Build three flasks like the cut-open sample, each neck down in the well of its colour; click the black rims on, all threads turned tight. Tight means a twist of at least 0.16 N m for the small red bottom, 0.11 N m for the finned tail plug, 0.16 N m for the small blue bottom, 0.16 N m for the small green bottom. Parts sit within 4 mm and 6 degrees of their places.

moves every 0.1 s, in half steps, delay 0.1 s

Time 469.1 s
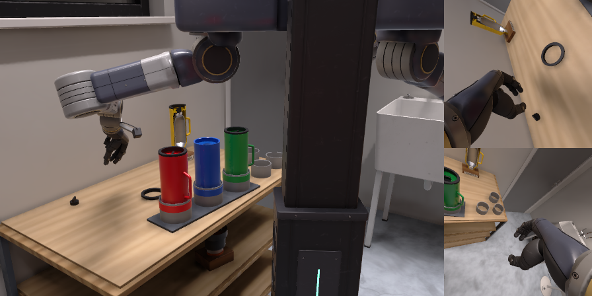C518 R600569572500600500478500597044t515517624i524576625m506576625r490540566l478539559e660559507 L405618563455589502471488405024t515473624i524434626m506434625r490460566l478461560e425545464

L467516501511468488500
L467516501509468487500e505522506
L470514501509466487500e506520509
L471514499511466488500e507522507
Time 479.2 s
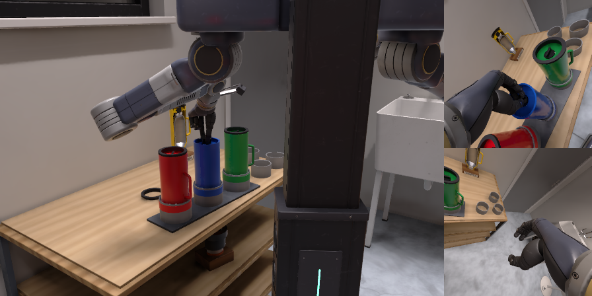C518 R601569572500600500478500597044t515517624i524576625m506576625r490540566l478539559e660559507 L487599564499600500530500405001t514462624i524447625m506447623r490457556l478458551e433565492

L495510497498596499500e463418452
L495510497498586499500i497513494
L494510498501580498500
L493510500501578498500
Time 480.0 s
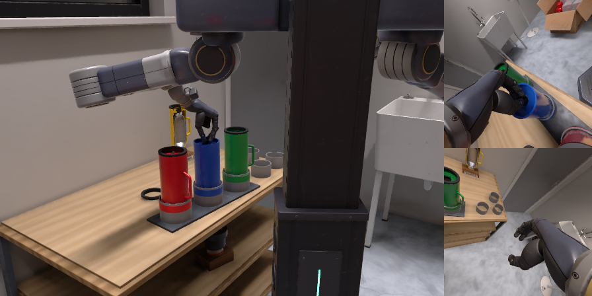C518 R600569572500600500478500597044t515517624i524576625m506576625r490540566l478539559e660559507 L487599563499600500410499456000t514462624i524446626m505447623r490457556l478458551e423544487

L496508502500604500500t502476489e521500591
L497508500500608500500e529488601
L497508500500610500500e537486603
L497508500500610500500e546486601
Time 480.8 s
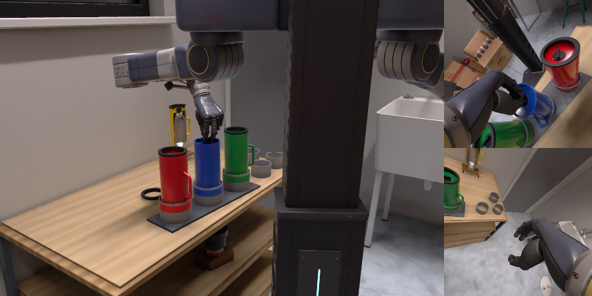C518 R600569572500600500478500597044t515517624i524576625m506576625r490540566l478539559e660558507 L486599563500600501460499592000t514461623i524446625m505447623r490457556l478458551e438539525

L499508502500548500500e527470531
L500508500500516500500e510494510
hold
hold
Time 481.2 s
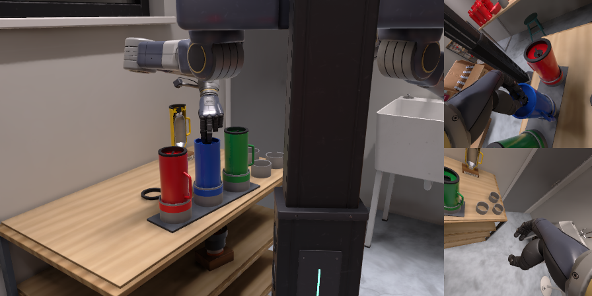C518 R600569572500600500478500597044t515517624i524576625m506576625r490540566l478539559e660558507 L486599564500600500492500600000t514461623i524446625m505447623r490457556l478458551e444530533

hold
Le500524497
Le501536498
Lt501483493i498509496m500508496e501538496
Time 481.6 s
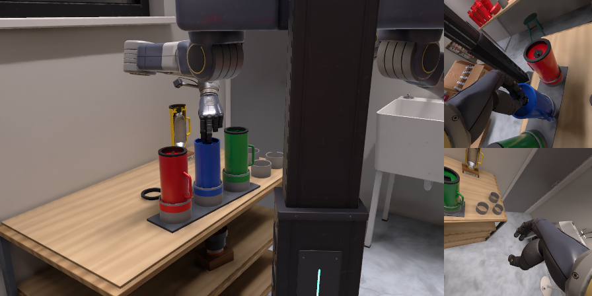C518 R600569572500600500478500597044t515517624i524576625m506576625r490540566l478539559e660558507 L486599564500600500492500600000t514461623i524446625m505446623r490457556l478458551e444532532

L501504498t500495498i499503499m500502499e502532497
L501502498t500501500i500499500m500499500e504522501
Lt500502500i500497500m500498500
Lt500503500i500496500m500497500
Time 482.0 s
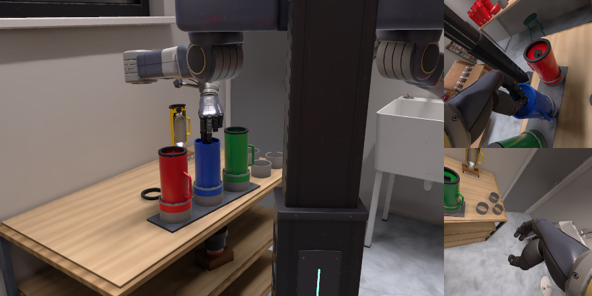C518 R600569572500600500478500597044t515517624i524576625m506576625r490540566l478539559e660558507 L486599564500600500492500600003t513463623i523445625m505445623r490457556l478458551e443538531

Lt500504500i500494500m500495500
L501498498t501508500i500490500m500491501r500501502l500501501
L502484497t502509501i500490500m501489502r500502506l501502505
L503474495500490500500t502506501i500494500m501494502r500502504l500502504
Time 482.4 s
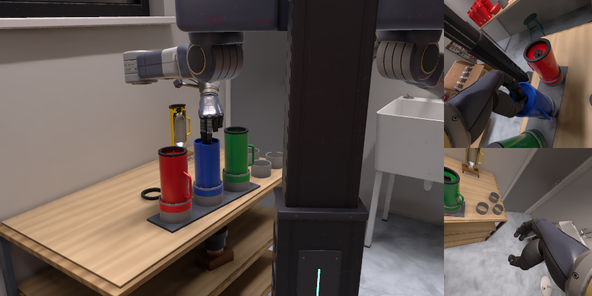C518 R600569572500600500478500597044t515517624i524576625m506576625r490540566l478539559e660559507 L486599564500600500492500600016t514468623i523437625m505438624r490457557l478459551e443538531

L502480497500452500500t501501501i500500501m501499501r500502506l500501506
L500492497500416500500i500502500m500502500r500501505l500501504e465516456
L498498496500400500500m500502500l501501504e455516439
L500500497501398498500l501500502
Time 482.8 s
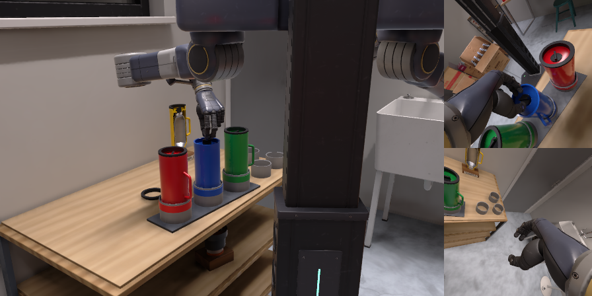C518 R600569572500600500478500597044t515517624i524576625m506576625r490540566l478539559e660558507 L487596564499600500450499586021t515471624i523435625m506435625r490460564l478461558e439539526

L501500498501398498500r500500501e456524417
L500498497500398500500
L500498497500398500500e468518411
L502498497500398500500
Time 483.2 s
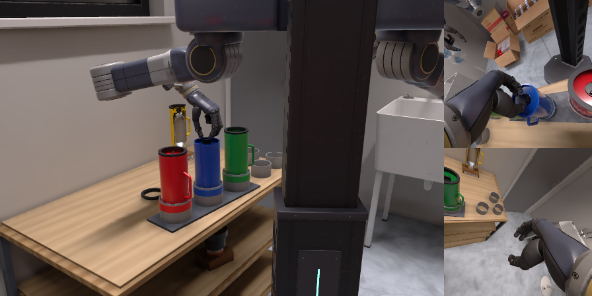C518 R600569572500600500478500597044t515517624i524576625m506576625r490540566l478539559e660559507 L486596564499600500403499525020t515471624i523436625m506436625r490460566l479461559e429544508

L502500497500398500500e477504408
L502500497501400498500
L501498498501408498500
L501498498500416500500
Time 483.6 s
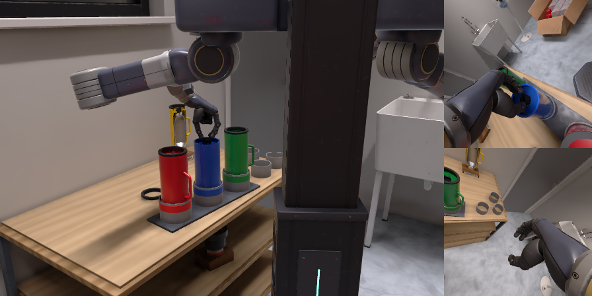C518 R600569572500600500478500597044t515517624i524576625m506576625r490540566l478539559e660559507 L486596563499600500413500450020t515471624i523436625m506436625r490460566l479461559e424545488

L502500497500418500500e505520469
L504500498500418500500e523582477
L503500500500416500500e546624491
L497498500500408500500e553614518
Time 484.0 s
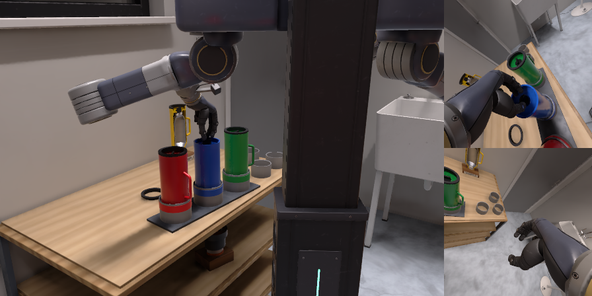C518 R600569572500600500478500597044t515517624i524576625m506576625r490540566l478539559e660558507 L487596563500600500459500409020t515471624i523436625m506436625r490460566l479461559e425552480

L497500500500410500500
L498508499500444503500
L498516499
L500518497499498502500
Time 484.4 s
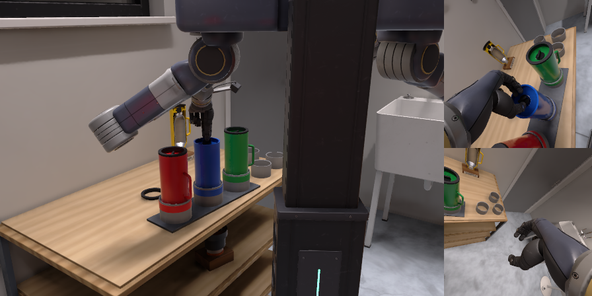C518 R600569572500600500478500597044t515517624i524576625m506576625r490540566l478539559e660559507 L487597564500600501509501400020t515471624i523436625m506436625r490460566l479461559e434569484

L498516496
L500510497
hold
L501500498
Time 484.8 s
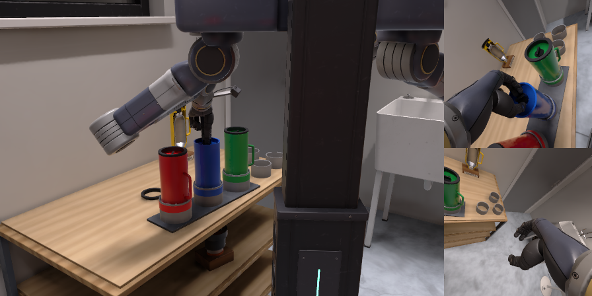C518 R600569572500600500478500597044t515517624i524576625m506576625r490540566l478539559e660559507 L486600563500600500509500400020t515471624i523436625m506436625r490460566l479461559e435571483

hold
Lt500495500i500504500m500505500
hold
Lt500495500m499500500
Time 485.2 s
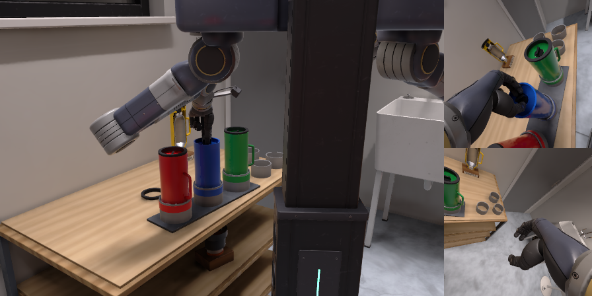C518 R600569572500600500478500597044t515517624i524576625m506576625r490540566l478539559e660559507 L487600563500600500509500400019t515471625i523436625m506436625r490460566l479461559e435571483

Lt500494499i500504500m500499499
hold
Lt500495500i500504501
Lt501490497i499505498m500505498
Lt504470487i498514494m499515494r500500498l500500498
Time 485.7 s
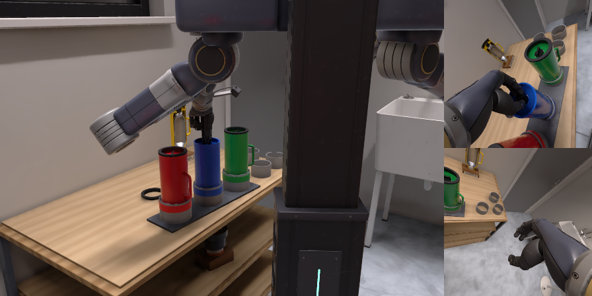C518 R600569572500600500478500597044t515517624i524576625m506576625r490540566l478539559e660559507 L487600563500600500509500400012t515466624i524441626m506436625r490460566l479461559e435570483

Lt507455471i496523487m498522488r500500497
Lt508453467i495527486m499519489l501500497
Lm497517490r500500497
Lr500500497l501499498
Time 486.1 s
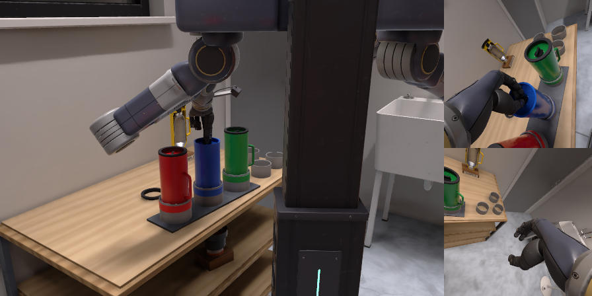C518 R600569572500600500478500597044t515517624i524576625m506576625r490540566l478539559e660559507 L487600563500600500509500400006t514463624i524440626m509444622r490460563l479461557e435571483

Ll500500498
L500506497r500500497l500500498
L500510497500508500500
L500510497497546500500r500499497l500499498
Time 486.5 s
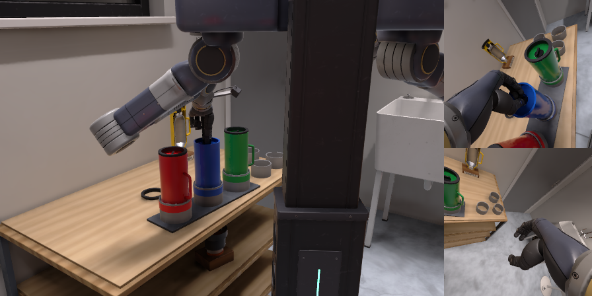C518 R600569572500600500478500597044t515517624i524576625m506576625r490540566l478539559e660559507 L487600564500600501509501400006t514463624i523440625m507444622r490460560l479460555e435571483

L500512497496582502500
L497512498497592500500
L496510499497590500500r499499499l500499498
L496510499500588500500
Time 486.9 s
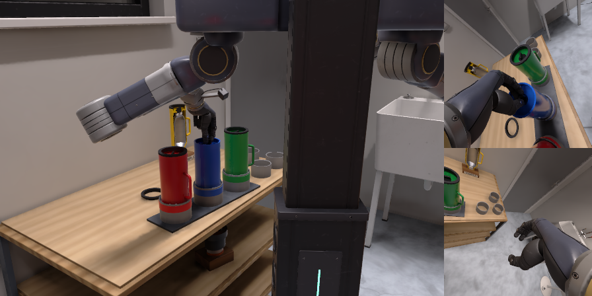C518 R600569572500600500478500597044t515517624i524576625m506576625r490540566l478539559e660559507 L487600563500600500459500409006t514464624i523440625m507445622r491459557l479460553e428560478

L497508500500590500500
L498508499499594502500r500499499
L498508499500600500500
L497508500500604500500e512488590
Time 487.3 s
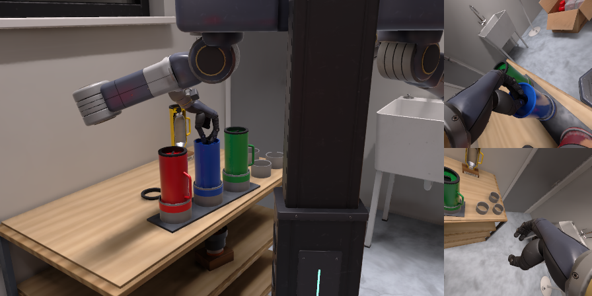C518 R600569572500600500478500597044t515517624i524576625m506576625r490540566l478539559e660559507 L487600563500600500411500455006t514464624i523441625m507445622r490458557l478459551e426553487

L500508500502606501500e518480599
L500508500502606501500e527478603
L500508500502606501500e536478602
L502508501502606501500e542476596
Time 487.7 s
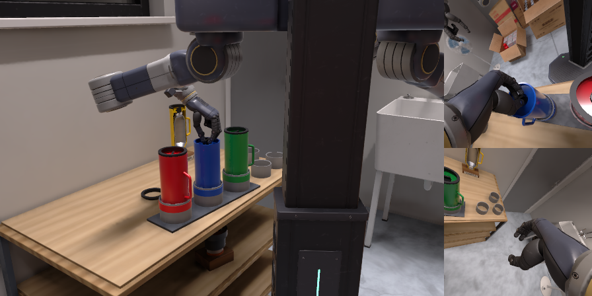C518 R600569572500600500478500597044t515517624i524576625m506576625r490540566l478539559e660559507 L486600563500600500405500532006t514464624i523441625m507445622r490458556l478459551e430549507

L502508501502606501500e546466591
L501508498502606501500e545436586
L501506498502606501500e548410581
L502506501500588500500e546432562
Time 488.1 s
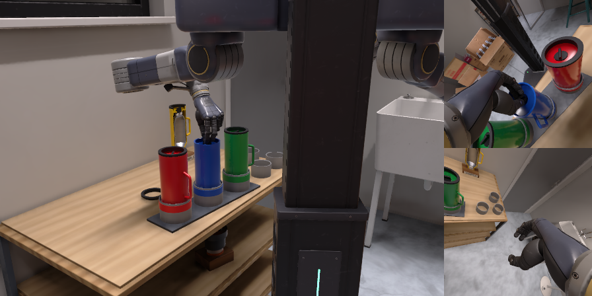C518 R600569572500600500478500597044t515517624i524576625m506576625r490540566l478539559e660559507 L486600563500600500448500585006t514464624i523441625m507445622r490458556l478459551e439540526

L503506500500548500500
L501506498
hold
hold
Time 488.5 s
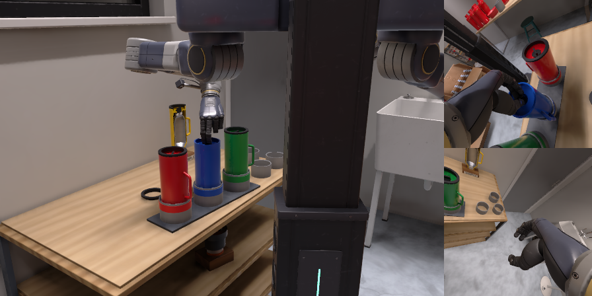C518 R600569572500600500478500597044t515517624i524576625m506576625r490540566l478539559e660559507 L486600563499600500496500600006t514464624i523441625m507445622r490458556l478459551e445531533

hold
hold
Le500520497
Le499536494
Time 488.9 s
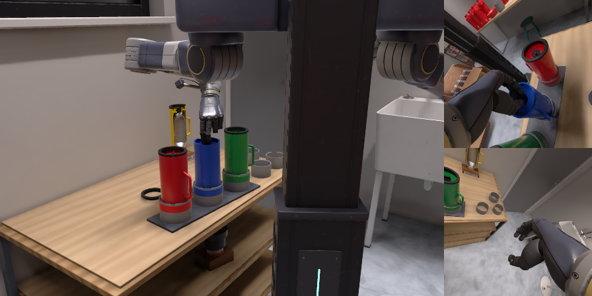C518 R600569572500600500478500597044t515517624i524576625m506576625r490540566l478539559e660559507 L486600563499600500496500600006t514464624i523441625m507445622r490458556l478459551e445531533

Lt509453469r500499500e499534494
L501504498t507460476i496521490m498512494r500500501l500500501
L502500497t504481492i498509497m499502500r500501502l501502503
L503500500t502503500i501498500m500493503r500502505l501502505
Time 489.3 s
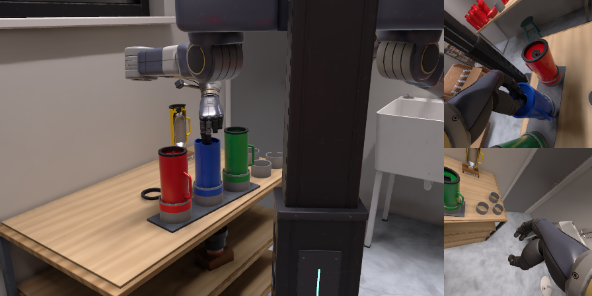C518 R600569572500600500478500597044t515517624i524576625m506576625r490540566l478539559e660559507 L486600563499600500496500600007t513463624i519438625m505445622r490458557l478459551e444536532

L503500500t501508500i505498500m502490503r500502508l501502507
Lt500509501i503497500m501490503r500501507
Li503496500m501494502
L501488496t500502501l500500501
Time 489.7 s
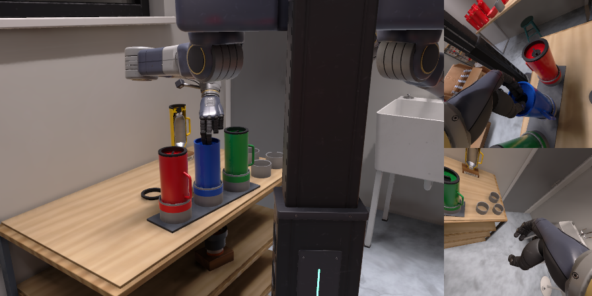C518 R600569572500600500478500597044t515517624i524576625m506576625r490540566l478539559e660559507 L487600564500600500496500600017t515469624i523437625m506438624r490460564l479461558e444536532

L500474497500498500500t500499500i500499500m501496502l500500501e499480502
L501478498500468500500i499501500m500499500e488490489
L501490498502428501500m500501499e470508466
L500498497502406501500m499502499e458520448
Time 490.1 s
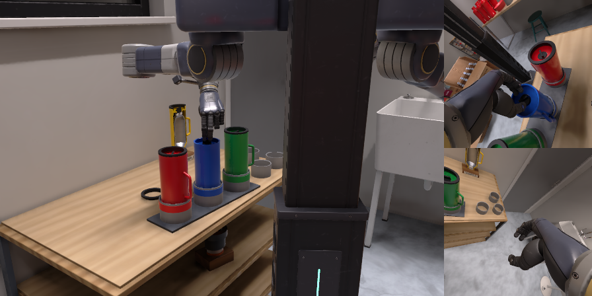C518 R600569572500600500478500597044t515517624i524576625m506576625r490540566l478539559e660559507 L487596564499600500479499598021t515471625i524435625m507434626r490460566l479461560e443534531

L498498496501402498500
L500498497501402498500e455518429
L500500497500404500500
L501500498500404500500e461512416
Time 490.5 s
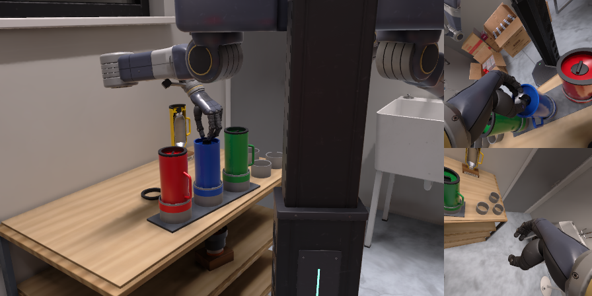C518 R600569572500600500477500597044t515517624i524576625m506576625r490540566l478539559e660559507 L486596564499600501418499557020t515471624i524436625m506435625r490460566l479461560e432538517

L501498498502402501500
L501498496502402501500e470500410
L501500496501404498500
L501498498501408498500e484480432
